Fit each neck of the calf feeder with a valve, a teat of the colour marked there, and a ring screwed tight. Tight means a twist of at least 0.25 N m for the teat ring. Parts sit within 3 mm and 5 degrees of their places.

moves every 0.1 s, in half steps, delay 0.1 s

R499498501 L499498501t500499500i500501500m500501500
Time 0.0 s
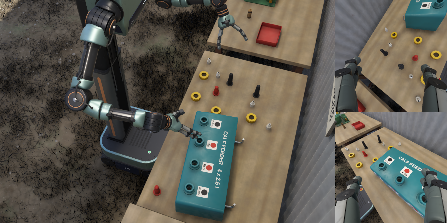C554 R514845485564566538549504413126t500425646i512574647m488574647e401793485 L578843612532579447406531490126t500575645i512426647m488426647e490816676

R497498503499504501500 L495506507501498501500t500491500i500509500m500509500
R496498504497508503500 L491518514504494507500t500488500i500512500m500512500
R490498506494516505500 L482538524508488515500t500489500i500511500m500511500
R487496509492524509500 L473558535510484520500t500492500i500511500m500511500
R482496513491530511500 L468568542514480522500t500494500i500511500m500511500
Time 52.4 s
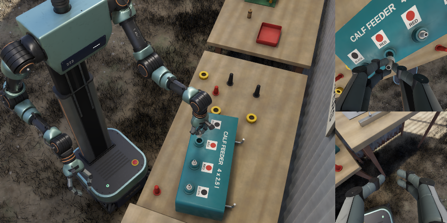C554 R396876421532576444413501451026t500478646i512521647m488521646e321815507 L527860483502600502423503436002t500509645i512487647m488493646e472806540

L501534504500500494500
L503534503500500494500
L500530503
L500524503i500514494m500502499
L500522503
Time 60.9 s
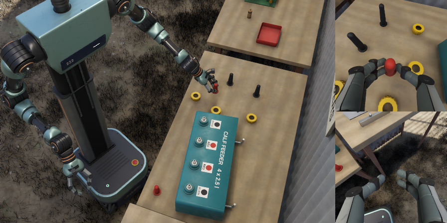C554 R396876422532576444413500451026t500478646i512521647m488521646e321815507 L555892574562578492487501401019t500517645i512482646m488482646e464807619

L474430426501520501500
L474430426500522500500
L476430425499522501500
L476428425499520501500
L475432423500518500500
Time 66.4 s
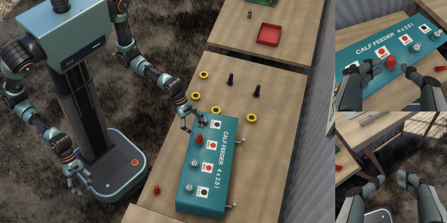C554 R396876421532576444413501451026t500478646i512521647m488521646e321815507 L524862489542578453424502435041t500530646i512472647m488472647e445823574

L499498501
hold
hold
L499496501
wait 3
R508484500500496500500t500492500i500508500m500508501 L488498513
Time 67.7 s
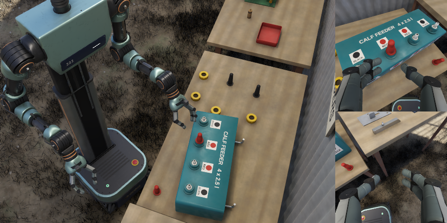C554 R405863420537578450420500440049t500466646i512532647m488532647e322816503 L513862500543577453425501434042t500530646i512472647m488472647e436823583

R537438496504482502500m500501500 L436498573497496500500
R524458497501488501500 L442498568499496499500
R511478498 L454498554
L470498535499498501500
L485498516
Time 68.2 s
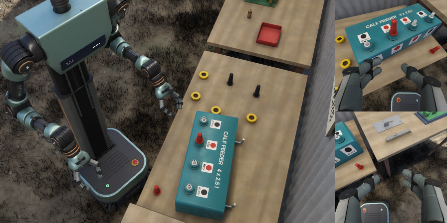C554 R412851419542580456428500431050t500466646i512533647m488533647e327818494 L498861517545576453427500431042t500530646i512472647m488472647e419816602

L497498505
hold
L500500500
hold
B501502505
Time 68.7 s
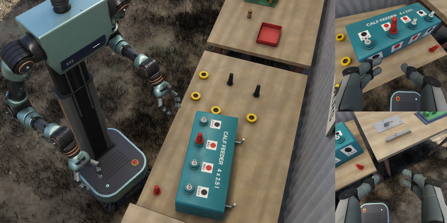C554 R412851419542580456428500431050t500466646i512533647m488533647e327818494 L497861519544576453428500431042t500530646i512472647m488472647e417815604

B503507513
B504512523
B506517532
B508522541
B509527549
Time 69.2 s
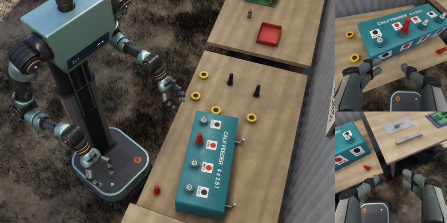C554 R427851424545579460433500425050t500466646i512533647m488533647e335818493 L505861530548576457433500425042t500530646i512472647m488472647e418815608

B510530555
B511532561
B511535567
B512538573
B513542578
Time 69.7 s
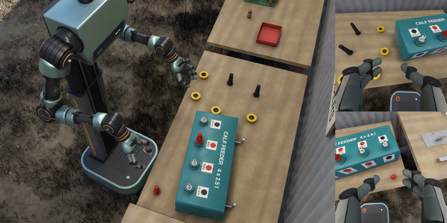C554 R472851446553580471452500412050t500466646i512533647m488533647e364818491 L522861567557576469452500412042t500530646i512472647m488472647e420815622

B513543579
B513542579
B513542580
B513542580
B512542578
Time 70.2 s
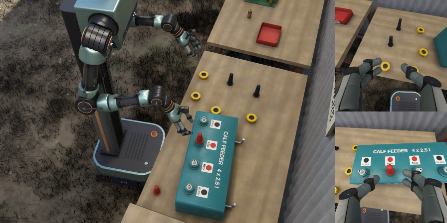C554 R520851491559580488481500402050t500466646i512533647m488533647e403818500 L532861621563576487481500402042t500530646i512472647m488472647e417815642

B512539573
B512537570
B512535567
B510531559
B509527552
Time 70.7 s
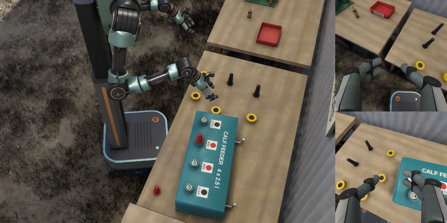C554 R549851540560580504508500400050t500466646i512533647m488533647e435818518 L526861668564576505508499400042t500530646i512471647m488472647e410815659

B508523544
B507519536
B505515528
B503509518
B502504508
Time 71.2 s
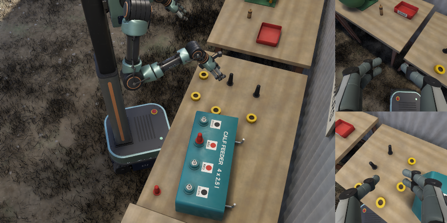C554 R559851569559580513522500402050t500466646i512533647m488533647e450818533 L518861693563576514522499402042t500530646i512471647m488472647e403815667

hold
hold
hold
hold
hold
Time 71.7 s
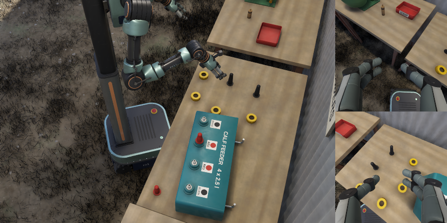C554 R560851569559580514523500403050t500466646i512533647m488533647e452818534 L517861693563576515523500403042t500530646i512471647m488472647e403815668

R505510512500496500500
R513526521501490499500
R522544534503484497500
R530560546502478496500
R534572556502474496500
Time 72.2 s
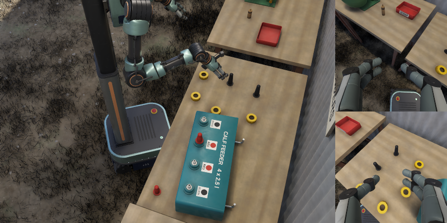C554 R563858575558579520532501405050t500466646i512533647m488533647e453820538 L517861693563576515523500403042t500530646i512471647m488472647e403815668

R536576559503472495500
R536574559505472493500
R536574556505472493500
R535570552503474495500
R533564549502476493500
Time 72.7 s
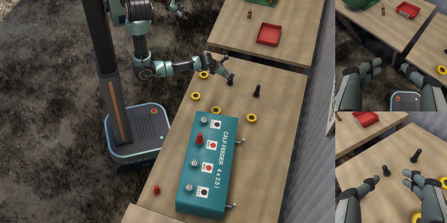C554 R574880592555575537555501417050t500466646i512533647m488533647e463823551 L517861694563576514523500403042t500530646i512471647m488472647e403815668

R521544535502482493500
R512528522502490496500
R502512509501496499500
hold
hold
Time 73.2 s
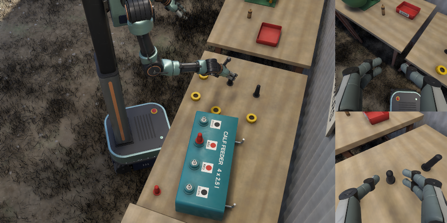C554 R578889599553572545564500423050t500466646i512533647m488533647e473822557 L517861694563576514523500403042t500530646i512471647m488472647e403815668

R499498499
R500500500
R503508506
R504522513t500505500i500495500m500496500
R505538514500498500500t500503499i500497499m500498499
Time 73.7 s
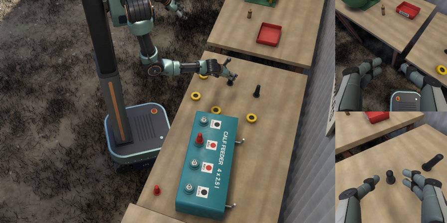C554 R579890600553572545564500423050t500466646i512532647m488533647e474822557 L517861693563576514523500403042t500530646i512471647m488472647e403815668

R505552512t500506499i500495499m500495499
R507558507t500501500i500499500m500499500
R505556506t500504499i500497499m500498500
R505546506t500500501i500500501
R505534506t500503500i500498500m500498500
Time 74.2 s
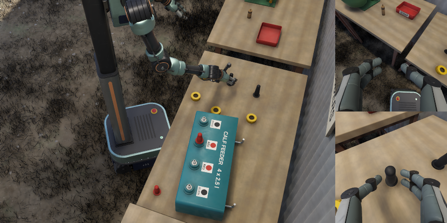C554 R581905603552572545565500424039t500472645i512528646m488529646e483821561 L517861693563576514523500403042t500530646i512471647m488472647e403815668

R504522504i500498500m500498500
R503514503t500511500i500489500m500490501
Rt500512500i500488500m500489500
Rt500511500i500488500m500488500
Rt500499500i500499500m500495500
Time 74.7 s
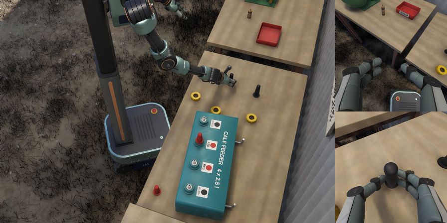C554 R582910604553572545565500424021t500481646i512519647m488520647e490819563 L517861694563576514523500403042t500530646i512471647m488472647e403815668

Rt500503499i500497499m500499500
Rt500507497i500495498m500498498
Rt500508497i500496498
Rt500508497i500495498m500496498
Rt500507498
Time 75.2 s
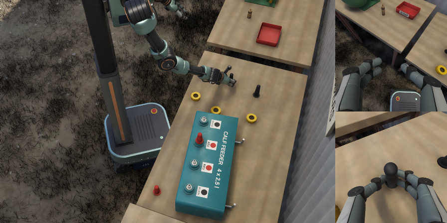C554 R582910604552572545565500424019t500482645i512518647m488519646e490819563 L517861693563576514523500403042t500530646i512471647m488472647e403815668

hold
hold
hold
R500488500
R500478500
R495462497500504500500
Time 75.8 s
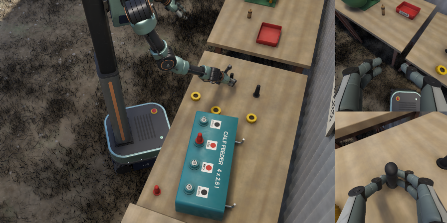C554 R582908604553572545565500424018t500483645i512518647m488519646e489819563 L517861694563576514523500403042t500530646i512471647m488472647e403815668

R491448492500510500500
R484438482500514500500
R479432473500514500500
R474424465500516500500
R473420460500518500500
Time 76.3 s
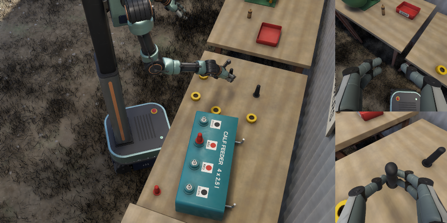C554 R579893599557573539557500418018t500483645i512518647m488519646e475822560 L517861694563576514523500403042t500530646i512471647m488472647e403815668

R470414457501520499500
R470410457501522499500
R467408457501522499500
R468410459501520499500
R470414457501520499500
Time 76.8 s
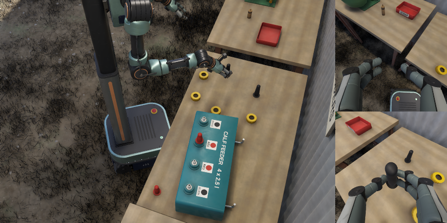C554 R571870587563572528540500408018t500484645i512518646m488519646e458823553 L517861693563576514523500403042t500530646i512471647m488472647e403815668

R474422462501518499500
R480440472501514499500
R487460482501508499500
R494480490
hold
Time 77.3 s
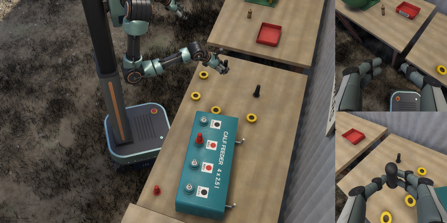C554 R565854579567572520528501404017t500484645i512518646m488518646e451821545 L517861693563576514523500403042t500530646i512471647m488472647e403815668

hold
R499498501
B502498495
R499498501500502500500 B505495486
B508491476
R503502497500500500500 B511487466
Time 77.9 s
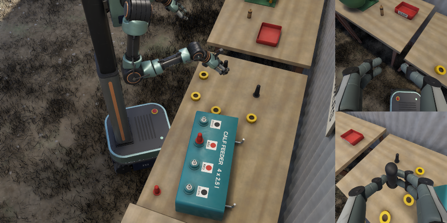C554 R565853576567571519526501403017t500484645i512518646m488518646e450821544 L519861692563576513521499402042t500530646i512471647m488472647e405815667

R503502495 B514483457
B516480449
B519477442
B521475434
B522473429
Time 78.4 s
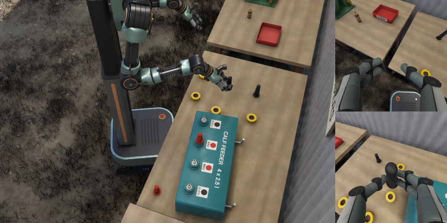C554 R567854546570572507509501400017t500484645i512518646m488518646e448821534 L542861668565576502504500400042t500530646i512471647m488472647e424815664

B523471424
B524469423
B525468420
B525468419
B525470421
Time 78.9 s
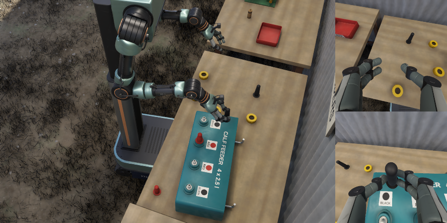C554 R558854497569572487480501402017t500484645i512518646m488518646e440821519 L568861621563576484475500403042t500530646i512471647m488472647e455815650

B524471424
B522472428
B521473431
B520476437
B518478443
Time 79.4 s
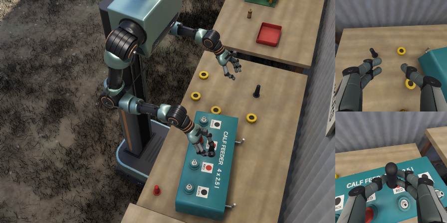C554 R536854452562572468453501412017t500484645i512518646m488518646e429821508 L580861568555576467449500414042t500530646i512471647m488472647e480815629

B515482453
B513485460
B510489469
B507492479
B503496490
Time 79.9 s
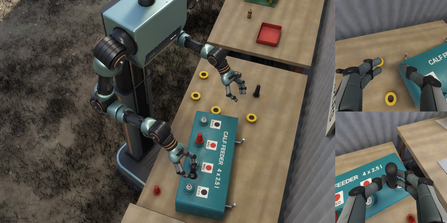C554 R515854428556572458439501421017t500484645i512518646m488518646e420821502 L580861535549576458435500424042t500530646i512471647m488472647e492815613

hold
hold
hold
hold
hold
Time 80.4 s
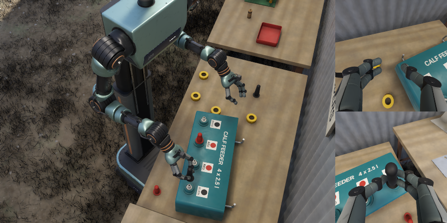C554 R513854427555571457437501422017t500484645i512518646m488518646e420821502 L580861532548576457433500426042t500530646i512471647m488472647e493815611

hold
R499512499
R497524497
R496532496
R497536494
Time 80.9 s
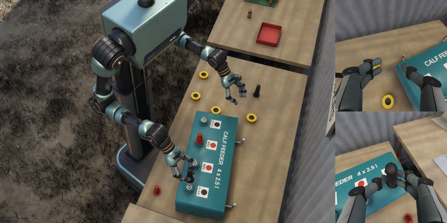C554 R513856426555572457437501422017t500484645i512518646m488518646e419821502 L580861532548576457433500426042t500530646i512471647m488472647e493815611

R497536494
R497534494
R499534496
R499530499
R499528501
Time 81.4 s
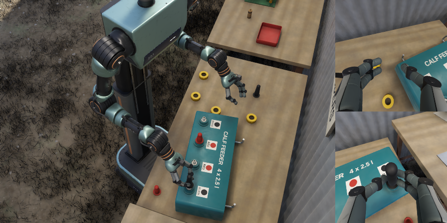C554 R513867424555572457437501422017t500484645i512518646m488518646e420821501 L580861532548576457433500426042t500530646i512471647m488472647e493815611

R499524501
R497520503
hold
R499500501
hold
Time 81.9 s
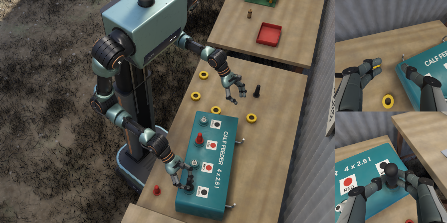C554 R513872424555571457437501422019t500483646i512518647m488519646e421821501 L580861532548576457433500426042t500530646i512471647m488472647e493815611

hold
hold
hold
R500498503
hold
hold
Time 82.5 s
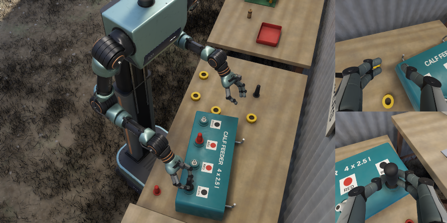C554 R513872425555572457437501422019t500482646i512519647m488519646e421821501 L580861532548576457433500426042t500530646i512471647m488472647e493815611

hold
Rt500503499i500497499m500498500
R499500501501502499500t500501500i500499500m500499500
Rt500499500i500501500m500501500
R499498501t500497500i500503500m500503500
R494488505t500496500i500504500m500504500
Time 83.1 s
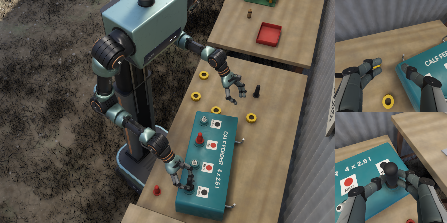C554 R513872425555572457436502423022t500481646i512520647m488520646e421821501 L580861532548576457433500426042t500530646i512471647m488472647e493815611

R488478508t500491500i500508500m500508500
R482466513t500491500i500508500m500507500
R479458519
R482462516
R487474512
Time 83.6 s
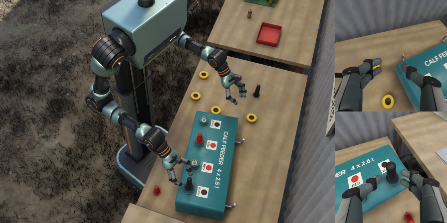C554 R509864428555572457436502423041t500470646i512529647m488528646e416820503 L580861532548576457433500426042t500530646i512471647m488472647e493815611

R494486505
hold
hold
hold
hold
R484502506501504501500t500497499i500503499m500504500
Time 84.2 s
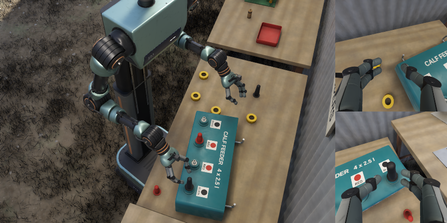C554 R508862429555572457436502423042t500470646i512529647m488529646e413819504 L580861532548576457433500426042t500530646i512471647m488472647e493815611

R467508511503510503500t500496499
R448522517504516504500i500503500
R434540522505518506500t500498500m500502500
R426558526505518506500
R428570524505518506500
